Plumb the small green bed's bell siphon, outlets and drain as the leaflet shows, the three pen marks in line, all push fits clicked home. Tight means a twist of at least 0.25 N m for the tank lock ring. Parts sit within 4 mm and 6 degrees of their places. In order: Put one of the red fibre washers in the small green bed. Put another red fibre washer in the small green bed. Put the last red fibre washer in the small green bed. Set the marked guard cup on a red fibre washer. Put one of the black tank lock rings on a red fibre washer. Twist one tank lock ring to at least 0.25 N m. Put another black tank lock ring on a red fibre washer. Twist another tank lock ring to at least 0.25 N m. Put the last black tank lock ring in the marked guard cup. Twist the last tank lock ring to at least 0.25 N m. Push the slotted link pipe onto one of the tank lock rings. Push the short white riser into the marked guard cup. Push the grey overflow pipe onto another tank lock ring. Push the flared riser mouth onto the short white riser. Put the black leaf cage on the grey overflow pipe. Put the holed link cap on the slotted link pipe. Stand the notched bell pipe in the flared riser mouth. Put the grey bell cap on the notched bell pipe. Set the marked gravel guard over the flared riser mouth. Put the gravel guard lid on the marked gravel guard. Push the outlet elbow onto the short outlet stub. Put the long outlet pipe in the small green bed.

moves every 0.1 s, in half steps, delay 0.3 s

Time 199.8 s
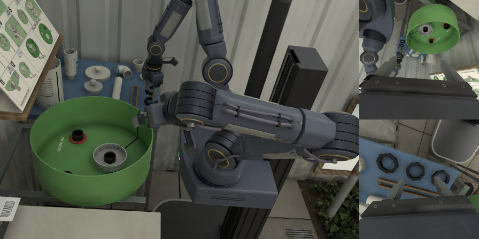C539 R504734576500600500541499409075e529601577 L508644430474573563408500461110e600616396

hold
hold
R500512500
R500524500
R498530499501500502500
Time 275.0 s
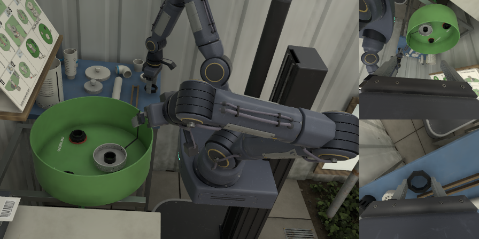C539 R501734592500600501476501403055e527604579 L508644430474573563408500461110e600616396

R482456431498462499500
R481458433500462500500
R482460431500462500500
R482460429500462500500
R482460429498462499500
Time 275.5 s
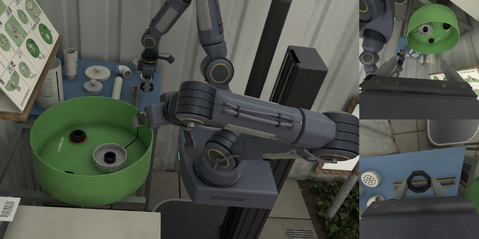C539 R496722574500600501511501401055e536597572 L508644430474573563408500461110e600616396

R480462428498460499500
R480462428498460499500
R482462431500462500500
R480462428499462502500
R481464426500462500500
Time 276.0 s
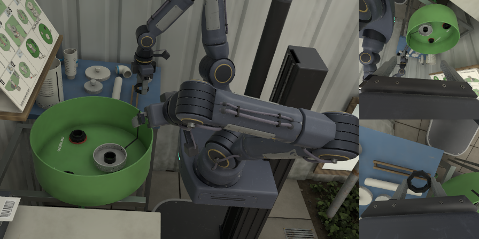C539 R492712557500600500543500410055e541594569 L508644430474573563408500461110e600616396

R480466428498462499500
R481466426498462499500
R481468426500462500500
R481472426500462500500
R480490428498462499500
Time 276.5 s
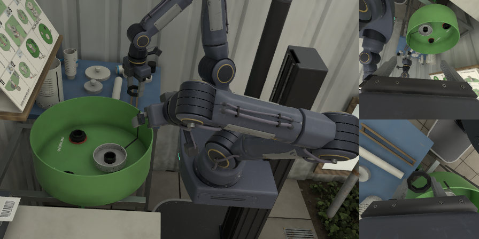C539 R486702535500600501574500433055e539594565 L508644430474573563408500461110e600616396

R480508428498462499500
R482524431500462500500
R482536431499462502500
R483544433498462501500
R482546437498462499500
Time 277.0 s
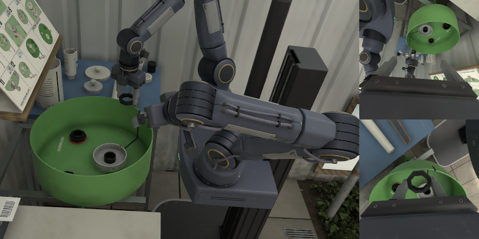C539 R480703515500600501593500463055e529596556 L508644430474573563408500461110e600616396

R482548437500462500500
R484548439499464502500
R485552440499462502500
R487554442498462501500
R487556449498462501500
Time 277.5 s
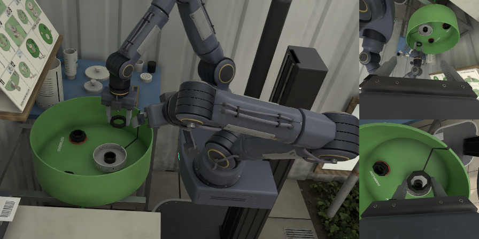C539 R475716498500600501600500498055e514604543 L507644429474573563408500461110e600616396

R488558455500466500500
R492554469500476500500
R497546481500480500500
R500526494499456502500
R500508500498430501500
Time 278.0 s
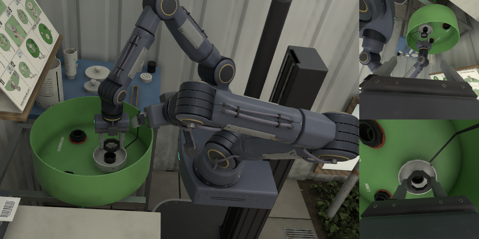C539 R472732485501600501596499527055e502615531 L507644429474573563408500461110e600616396

R501498502498446499500
R501498502500480500500
hold
hold
hold
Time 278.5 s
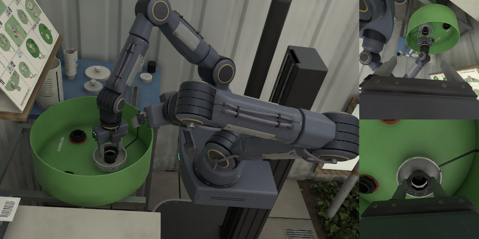C539 R472734485500600500580500560055e498619533 L507644430474573563408500461110e600616396

hold
R503498503
hold
R503498505
hold
R501498502
hold
R502502501500492500500
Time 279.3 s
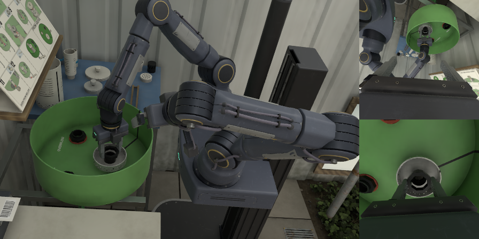C539 R472734485500600500580500560055e498619533 L507644429474573563408500461110e600616396

R500508500502480501500
R499510502502470501500
R499510502500464500500
R501510502500462500500
R501508502499462502500
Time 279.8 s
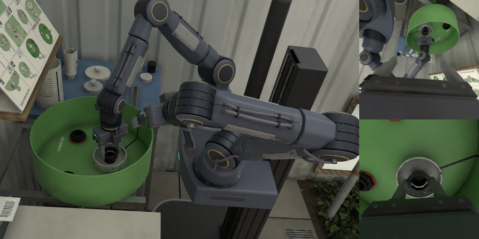C539 R472735485500600501572499570055e497620533 L507644429474573563408500461110e600616396

R502504501500448500500
R502502501500418500500
R501500502500398500500
R501498502500392500500
R501498502501414498500
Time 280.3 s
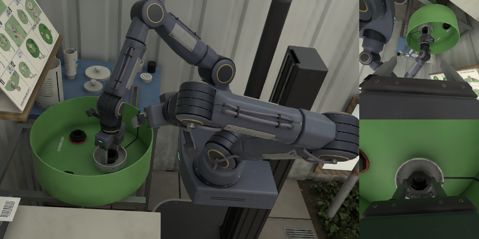C539 R472737485499600501521499598055e493624536 L507644429474573563408500461110e600616396

R502500501
R502504501498494499500
R502510501
R501510502498502499500
hold
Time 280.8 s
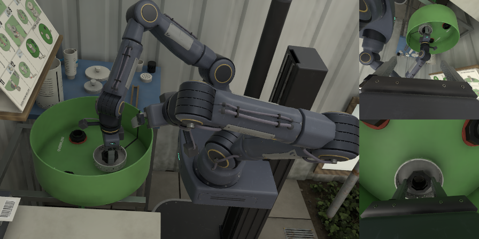C539 R472738485500600500474500597055e490628541 L508644429474573563408500461110e600616396

hold
R502500501500546500500
R502500501500588500500e519478470
R502500501499604502500
R502500501499606502500
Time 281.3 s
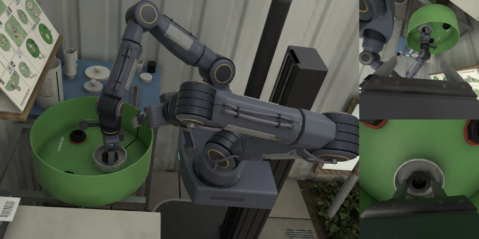C539 R472739485500600500487500599055e490628540 L507644429474573563408500461110e600616396

R502500501499608502500
R502500501499608502500
R502500501499608502500
R502500501499606502500
R502500501499606502500
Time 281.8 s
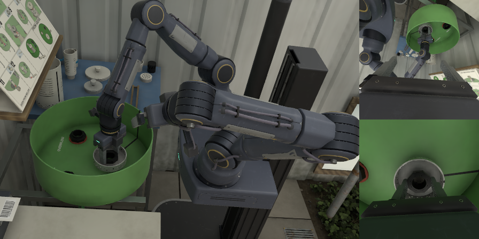C539 R472739485500600500581500559055e496622531 L507644429474573563408500461110e600617396

R502500501500604500500
R502500501500606500500
R502500501499606502500
R502498501500606500500
R502498501500606500500
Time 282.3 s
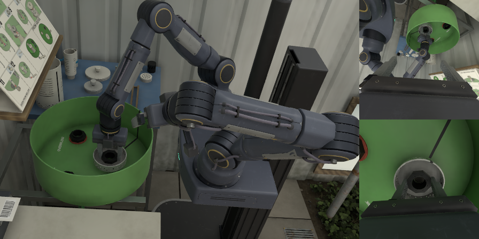C539 R472739485500600500594500466055e502618523 L508644429474573563408500461110e600617396

R502498501502608501500
R502498501500608500500
R502498501500604500500
R502498501502606501500
R502498501500606500500
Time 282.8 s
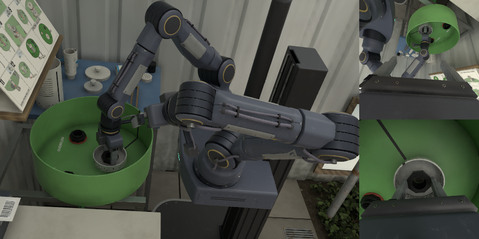C539 R472739485500600500524500403055e508617513 L507644429474573563408500461110e600617396

R501498502500604500500
R501498502500604500500
R501498502500604500500
R501498502500604500500
R501498502500598500500
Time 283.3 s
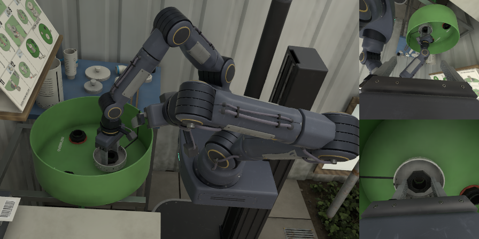C539 R472739485500600500432500427055e515617503 L507644429474573563408500461110e600617396

R502498501500562500500
R502496501500522500500
hold
hold
R501496502500500500515
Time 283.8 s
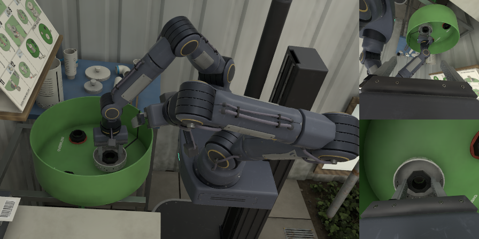C539 R472739485500600500403500475055e520620496 L507644429474573563408500461110e600617396

hold
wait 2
R502500501
hold
R501500502500476500500e498500501
R501498502500434500500
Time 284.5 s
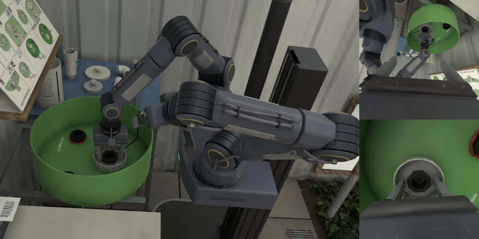C539 R472739485500600500403500475070e520619496 L508644429474573563408500461110e600617396

R501498502500406500500
R501500502500394500500
R501500502500394500500
R502498501500394500500
R502498501500394500500
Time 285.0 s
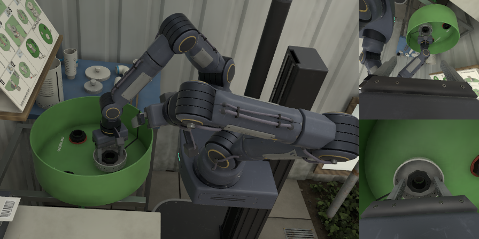C539 R472739485500600500427500431070e516618502 L508644429474573563408500461110e600616396

R501498502500394500500
R501498502500394500500
R501498502500394500500
R501500502500396500500
R502500501500394500500
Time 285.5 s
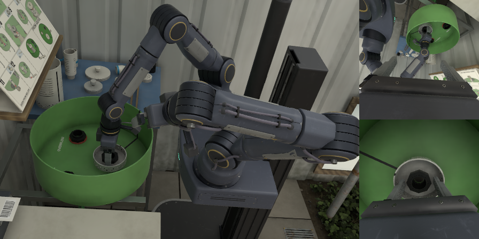C539 R472739485500600500518500402070e509617512 L507644429474573563408500461110e600616396

R502498501500396500500
R501498502500396500500
R501498502500396500500
R502500501500396500500
R502500501500396500500
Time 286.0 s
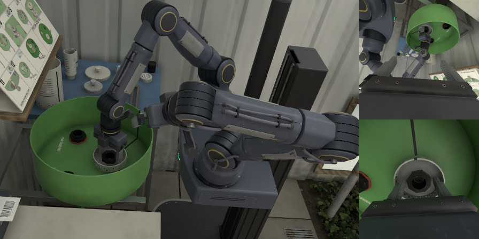C539 R472739485500600500595500470070e502618522 L508644429474573563408500461110e600616396

R501500502500394500500
R501498502500394500500
R501498502500396500500
R502498501500396500500e483514524
R502498501500394500500
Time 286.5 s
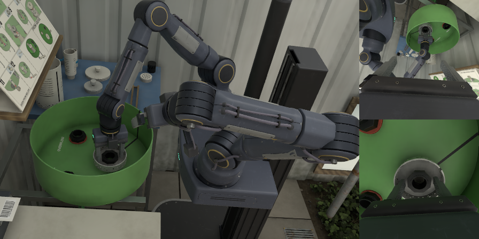C539 R472739485500600500578500562070e495622532 L507644429474573563408500461110e600616396

R502500501500396500500
R503500503500394500500
R501498502498420499500
R501498502498458499500
hold
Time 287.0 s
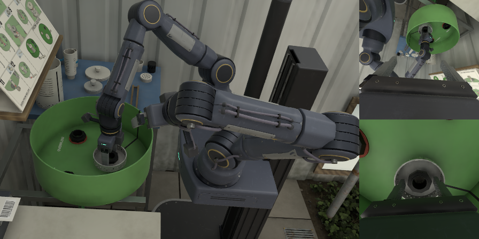C539 R472739485500600501493499600070e491627539 L507644429474573563408500461110e600616396

hold
hold
R501498502500502500472
hold
hold
hold
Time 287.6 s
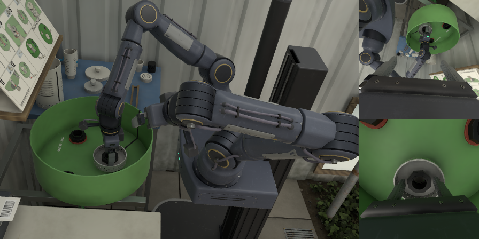C539 R472739485500600500475500597070e490628541 L508644429474573563408500461110e600616396

hold
hold
R502500501499522502500
R502500501499564502500
R502500501500594500500
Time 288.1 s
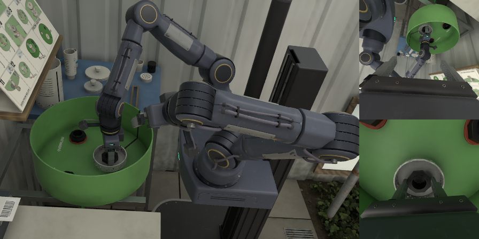C539 R472739485500600500475500597055e490628541 L507644429474573563408500461110e600616396

R502500501500606500500
R502500501499606502500
R502498501500608500500
R502498501500606500500
R502498501500608500500
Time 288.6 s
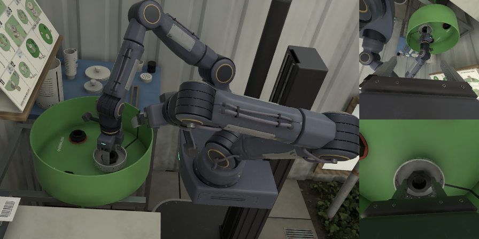C539 R472739485500600500552500585055e494623534 L507644429474573563408500461110e600616396

R502498501500606500500
R502498501500608500500
R502498501500604500500
R502498501500606500500
R502498501500608500500
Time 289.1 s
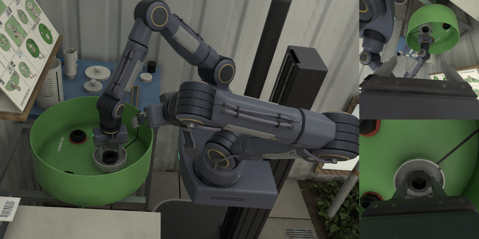C539 R472739485500600500599500514055e499619526 L507644429474573563408500461110e600616396

R502498501500606500500
R502498501500604500500
R502498501500606500500
R502498501500606500500
R502498501500604500500e531500457
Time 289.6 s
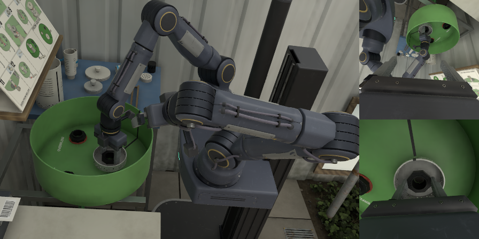C539 R472739485500600500567500426055e506617516 L507644429474573563408500461110e600616396

R502498501500606500500
R502496501500606500500
R501496502500606500500
R501496502500606500500
R501496502500606500500
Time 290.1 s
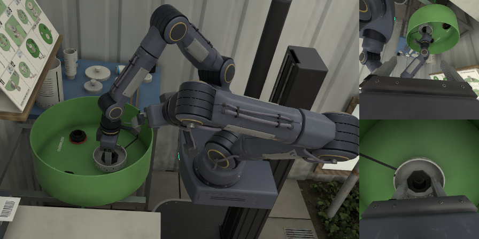C539 R472739485500600500475500403055e513617505 L507644429474573563408500461110e600616396

R501496502500606500500
R502496501500584500500
R502496501500540500500
hold
hold
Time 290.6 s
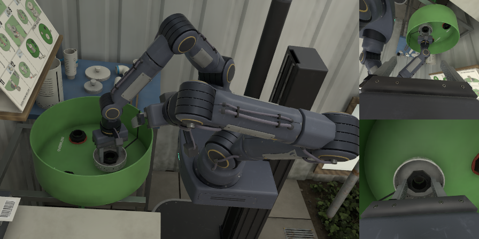C539 R472739485500600500406500466055e520620496 L507644429474573563408500461110e600616396

R501496502500498500515
hold
hold
hold
hold
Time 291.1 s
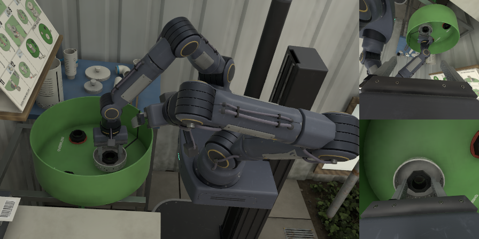C539 R472739485500600500403500475055e520620496 L507644429474573563408500461110e600616396

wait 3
R502498501
hold
R502500501500494500500
R501500502500458500500
R501498502500418500500
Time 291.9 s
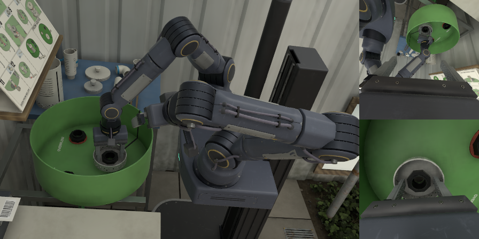C539 R472739485500600500403500474070e520620496 L508644429474573563408500461110e600616396

R501498502500396500500
R501498502500394500500
R501498502500394500500
R501500502500394500500
R502500501500396500500
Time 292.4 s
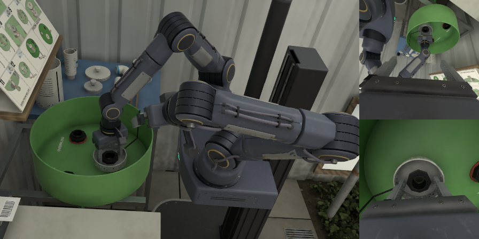C539 R472739485500600501435500424070e515617503 L507644429474573563408500461110e600616396

R502498501500394500500
R501498502500394500500
R501498502500394500500
R501500502501396498500
R502498501501396498500
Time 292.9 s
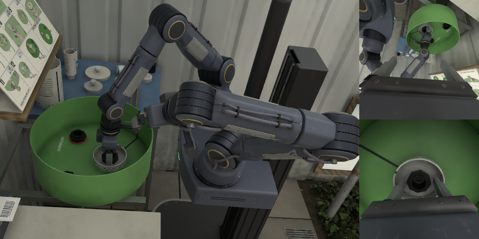C539 R472739485499600500527500404070e508617513 L507644429474573563408500461110e600616396

R502498501500394500500
R501498502500396500500
R501500502500394500500
R501500502500394500500
R502498501500394500500
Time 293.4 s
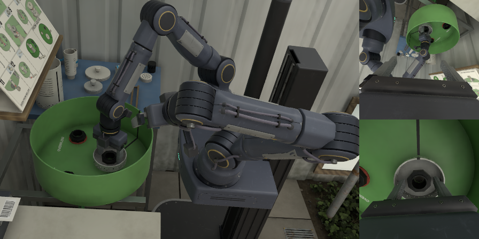C539 R472739485500600500595500469070e501619523 L507644429474573563408500461110e600616396

R502498501500394500500e481514530
R501498502498394499500
R503500503500394500500
R501500502500394500500
R502500501500392500500
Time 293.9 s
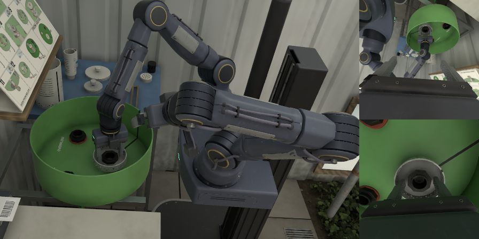C539 R472739485500600500572500569070e495622532 L507644429474573563408500461110e600617396

R501498502500394500500
R501498502500400500500
R501498502500438500500
hold
hold
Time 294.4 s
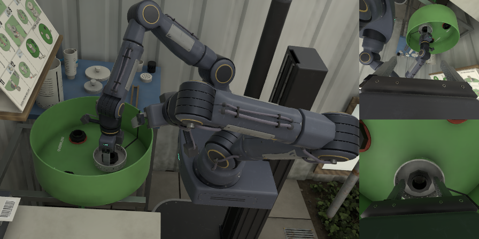C539 R472739485500600501493499600070e490628540 L507644429474573563408500461110e600617396

R502500501500500500500
hold
hold
R503498503498500499472
hold
R501498502
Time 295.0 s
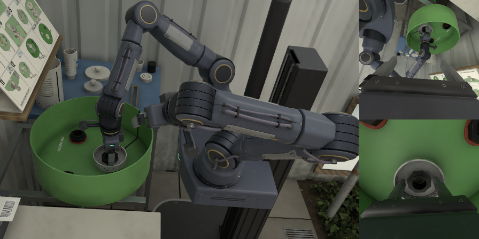C539 R472739485500600500475500597070e490629541 L507644429474573563408500461110e600617396

hold
hold
hold
R502498501500508500500
R502498501500544500500
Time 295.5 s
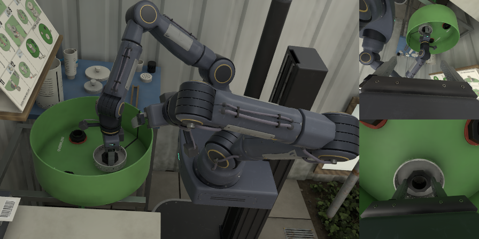C539 R472739485500600500474500597055e490629541 L507644429474573563408500461110e600617396

R502498501500584500500
R502498501500602500500
R502498501500606500500
R502498501500604500500
R502498501500606500500
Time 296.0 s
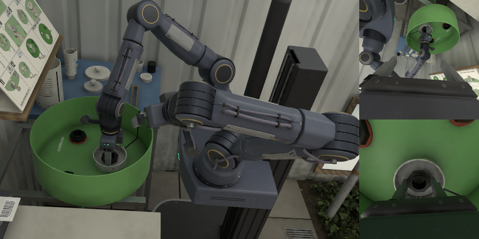C539 R472739485500600500534500594055e492625537 L507644429474573563408500461110e600617396

R502498501500608500500
R502498501500608500500
R502498501500604500500
R502498501500606500500e526484459
R502498501500606500500
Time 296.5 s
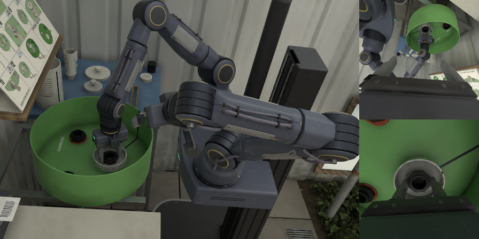C539 R472739485500600500594500533055e497621529 L507644429474573563408500461110e600617396

R502498501500606500500
R502498501500606500500
R502498501500606500500
R502496501500606500500
R502496501500606500500
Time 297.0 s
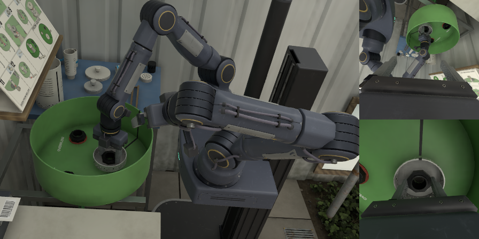C539 R472739485500600500574500433055e504617519 L507644429474573563408500461110e600616396

R502496501500604500500
R502496501500606500500
R502496501500608500500
R502496501500604500500
R502496501500606500500
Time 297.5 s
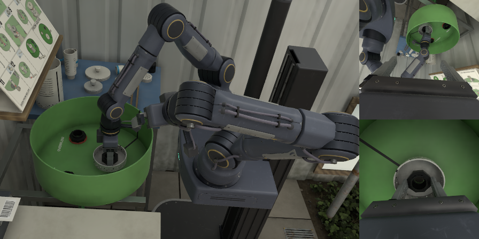C539 R472739485500600500494500400055e511617509 L507644429474573563408500461110e600616396

R502496501500604500500
R502496501500606500500
R502496501500598500500
R502496501500560500500
R502496501500522500500
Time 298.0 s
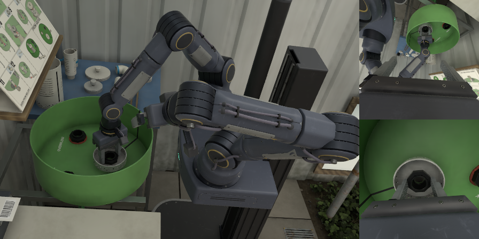C539 R472740485500600500413500450055e518619499 L507644429474573563408500461110e600616396

hold
hold
R502496501500498500515
hold
hold
R501496502
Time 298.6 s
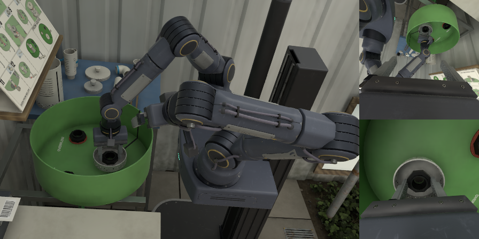C539 R472740485500600500403500476055e519620496 L507644429474573563408500461110e600616396

R501498504500492500500
R501498504500456500500
R503500503500416500500
R503500503500398500500
R501498502500394500500
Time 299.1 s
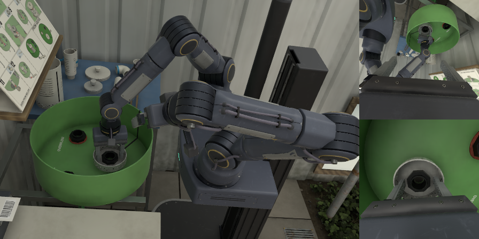C539 R472739485500600500407500463070e519619498 L508644429474573563408500461110e600616396

R501498502500394500500
R502500501500396500500
R502500501500394500500
R501498502500392500500
R501498502500394500500
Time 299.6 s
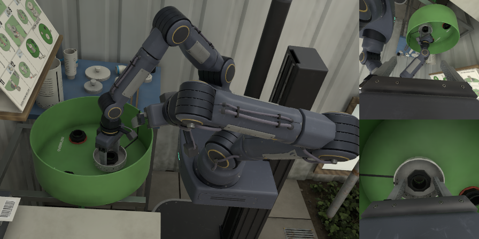C539 R472739485500600500477500403070e512617508 L507644429474573563408500461110e600616396

R501498502500396500500e479502530
R502498501500396500500
R502498501500394500500
R501500502500394500500
R501500502500396500500
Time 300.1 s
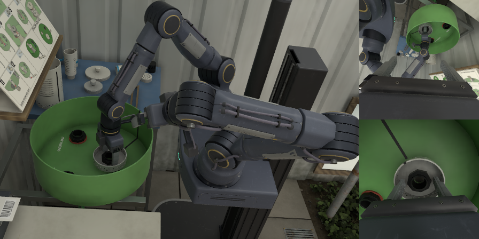C539 R472739485500600500576500435070e505617517 L508644429474573563408500461110e600616396

R501498502500394500500
R501498502500396500500
R502500501500394500500
R502500501500394500500
R501498502500394500500
